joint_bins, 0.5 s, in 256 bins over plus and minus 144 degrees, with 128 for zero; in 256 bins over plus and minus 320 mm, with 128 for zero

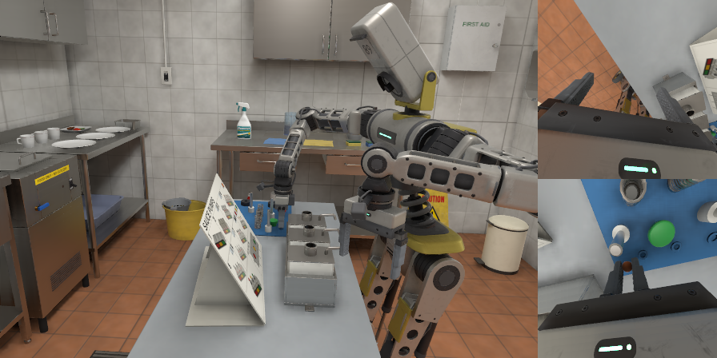R joints 88 59 -123 114 -107 59 75, 358 -263 42, 1 0 -100, -25 -97 -1, 16. L joints 124 93 -118 126 -88 95 66, 310 380 233, 1 0 -100, 55 -84 0, 110. Torso joints 466. Base. Camera 629 1033 607, -16 -94 -29, -99 16 2

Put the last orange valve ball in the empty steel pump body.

138 121 136 139 139 140 146 24 128 128 128 128 128 128 128 255 128 128 128 128
